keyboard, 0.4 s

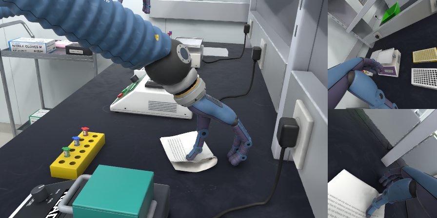R 112 356 569, 1 100 1, 100 -1 3, 75, tips 15 -4 142, 23 87 142, 6 86 142, -11 87 137. L -122 128 1250, 0 100 0, -83 0 -56, 116, tips 15 27 139, 23 -111 142, 6 -111 142, -10 -112 137. Camera 373, 1 40 92, 100 -2 0

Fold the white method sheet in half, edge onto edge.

R> d2 r1 s1
